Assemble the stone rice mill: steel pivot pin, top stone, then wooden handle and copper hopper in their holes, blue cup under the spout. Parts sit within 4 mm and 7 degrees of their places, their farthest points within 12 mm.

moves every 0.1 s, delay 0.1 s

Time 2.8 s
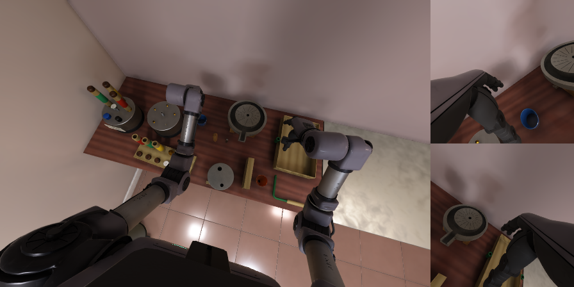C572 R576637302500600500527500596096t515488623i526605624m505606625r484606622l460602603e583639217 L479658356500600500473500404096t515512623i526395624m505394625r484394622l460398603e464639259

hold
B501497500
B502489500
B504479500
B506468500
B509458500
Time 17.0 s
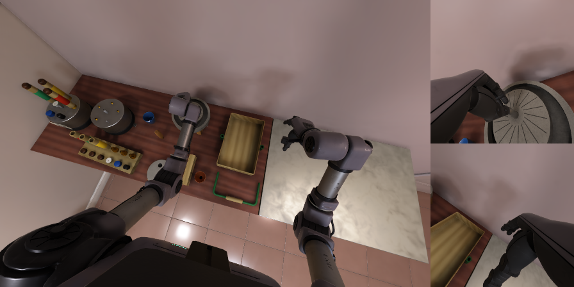C572 R572640303500600500526500597096t515488623i526605624m505606625r484606622l460602603e580642217 L461680363501600507509507401000t515460625i521444626m505445626r489446622l470445610e453645255

Li499506500m500505500
Lt501491497i500504498m500502499
Lt501492497i500505498m500503499
Lt501494498
Lt501489496i499508498m500504499
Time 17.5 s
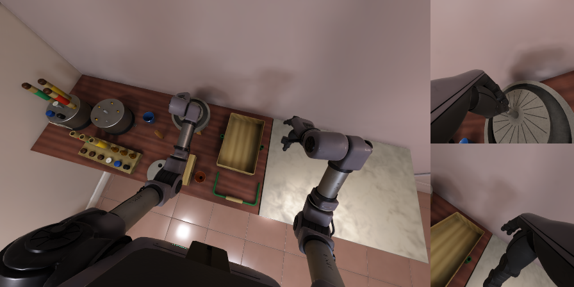C572 R572640303500600500526500597096t515488623i526605624m505606625r484606622l460602603e580642217 L461680363501600507509507401000t515457624i521447626m505449626r489449622l471448610e453645255

Lt500496499i500504499m500502499
L499502500t501497499
L499505499t501498499i500502499m500501499
L500508499
L500509499t501495499i500503499
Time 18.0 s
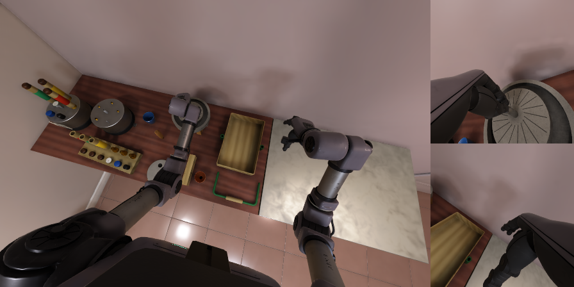C572 R572640303500600500526500597096t515488623i526605624m505606625r484606622l460602603e580642217 L461682362500600507509507401000t515458625i521447626m505449625r489449622l471448610e453645255

L500511498t501494499
L499515495t502484494i499509497m500503499
L499520493t502484494m500504499
L499522493t502484493i499510496
L500522494t502484493m500504499
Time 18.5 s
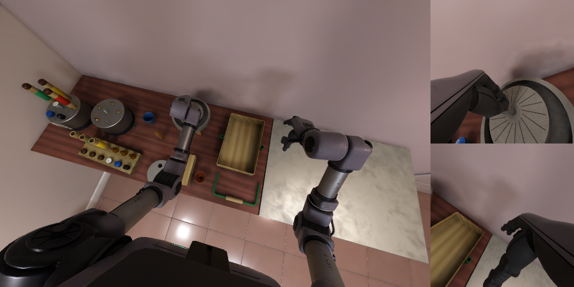C572 R572640303500600500526500597096t515488623i526605624m505606625r484606622l460602603e580642217 L460686362500600508509508401000t515455624i521447626m505451624r489449622l471448610e452646253

L500522494t503474488i499515493m500506498r500504500l501504499
L500522494t503479492i499512495m500504499
L500525493t502484495i499508497m500502500
L500521494t502491497i500505498m500501501l500501500
L500512496t501492497
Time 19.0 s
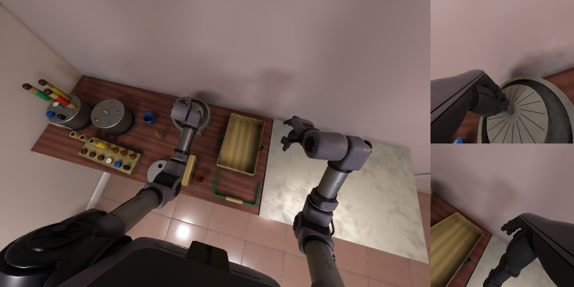C572 R572640303500600500526500597096t515488623i526605624m505606625r484606622l460602603e580642217 L461687362501600510509509401000t515455624i521447626m505451624r489453622l472452609e452646253

L501502498
L501492499
L501486500t501497499i500504499m500500501r500496500l499496500
L500487502t501497499
L500493501
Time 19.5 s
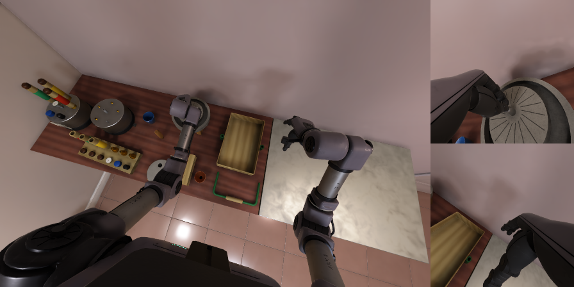C572 R572640303500600500526500597096t515488623i526605624m505606625r484606622l460602603e580642217 L461683362500600508509507401000t515456625i521447626m505450626r489451622l471450609e452645254

Lt500497499
Lm500501499
Lt500496498
Lt501495498
Lt501492497i500505498m500502499
Lt501496499i500503499m500501500
hold
hold
Lt500496499
hold
Lt500497499
Li500502499
hold
hold
Li500503499
Lt500496499
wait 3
Lt500497498
hold
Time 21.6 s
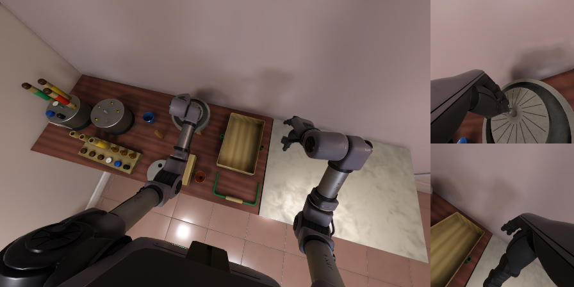C572 R572640303500600500526500597096t515488623i526605624m505606625r484606622l460602603e580642217 L461682362501600507509507401000t515457625i521447626m505450625r489449622l471448609e453645255

hold
Lt500495499
L500499500
L499496497
L498492492t500496499
L495493480
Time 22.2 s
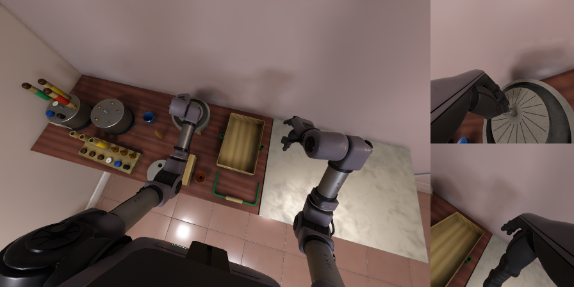C572 R572640303500600500526500597096t515488623i526605624m505606625r484606622l460602603e580642217 L461681362500600508509507401000t515457624i521447626m505450625r489449622l471448609e452646253

L492495468
L491501465
L493504472
L495505482
L498505490t500497498
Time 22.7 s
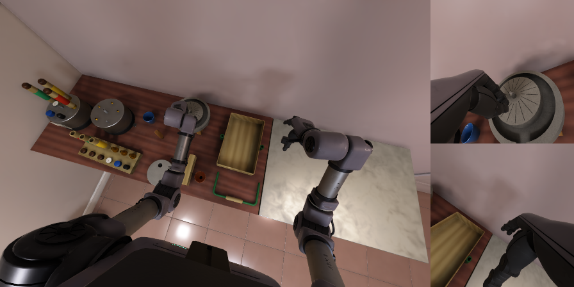C572 R572640303500600500526500597096t515488623i526605624m505606625r484606622l460602603e580642217 L457680347500600508509508401000t515457625i521447626m505450625r489449622l471448609e450650240

L499503497
hold
Lt500495499
L500500500
hold
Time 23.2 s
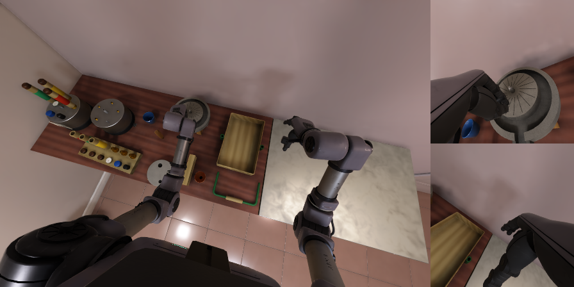C572 R572640303500600500526500597096t515488623i526605624m505606625r484606622l460602603e580642217 L456681346501600507509507401000t515458624i521447626m505450625r489449622l471448609e450651239

Lt500496498 B499501506
B498501516
B497501529
B495501541
B494501552
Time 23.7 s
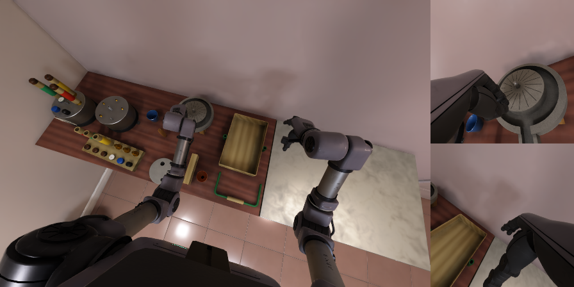C572 R571639307500600500523500597096t515488623i526605624m505606625r484606622l460602603e581641223 L454680346500600507512507401000t515457624i521447626m505450625r489449622l471448609e450649238

B492502562
B492502569
B491502575
B491501578
B491502577
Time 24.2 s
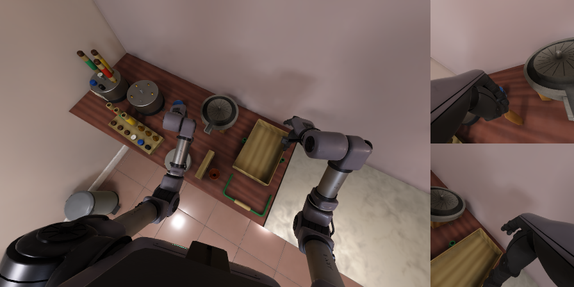C573 R572639306500600500522500598096t515488623i526605624m505606625r484606622l460602603e582641223 L454681344500600507513507401000t515457624i521447626m505450625r489449622l471448609e451650235

B491502577
B491502573
B491501568
B493501560
B494501552
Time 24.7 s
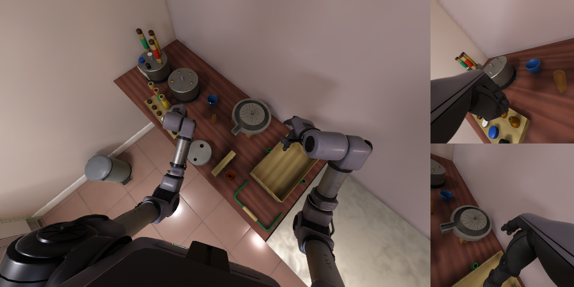C572 R570639308500600500521500598096t515488623i526605624m505606625r484606622l460602603e582641225 L452681344500600507514507401000t515457624i521447626m505450625r489449622l471448609e450650236

B495501540
B497501528
B498501516
hold
hold
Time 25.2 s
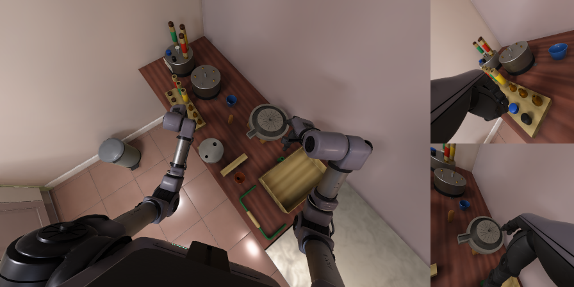C572 R575635307500600500526500597096t515488623i526605624m505606625r484606622l460602603e583637221 L459677349501600508509507401000t515457624i521447626m505450625r489449622l471448609e453646242

hold
hold
hold
hold
Rt514509502i501506498m500502500
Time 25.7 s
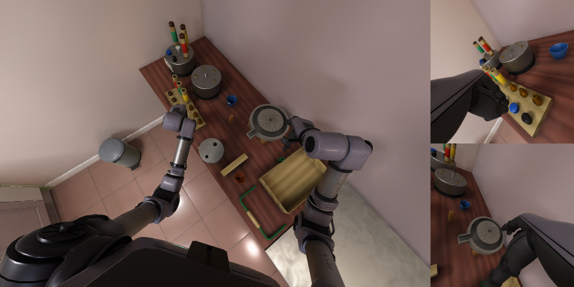C572 R575635306500600500526500597096t515488623i526605624m505606625r484606622l460602603e583637221 L460677349501600507509507401000t515457624i521447626m505450625r489449622l471448609e453646242

Rt545536498i502518491m500514497r499507498l500502499
Rt559565481i503527484m500523494r498516493l499504497
Rt540585461i503530477m500535485r497531483l497511492 Li500503499
Rt501581454i502519484m500528484r497524485l496518484
Rt480553469i501510490m500521484r498519484
